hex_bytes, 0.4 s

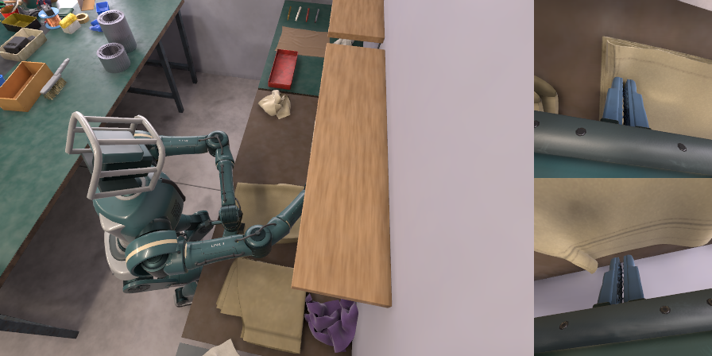R 304 1108 514, 61 79 -12, 19 0 98, 4. L -128 1132 425, 0 100 0, 18 0 98, 4. Base. Camera 1929, 0 85 53, 100 0 0

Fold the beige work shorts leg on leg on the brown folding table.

800800800800800800EF67FF790801800800800EFA800800800
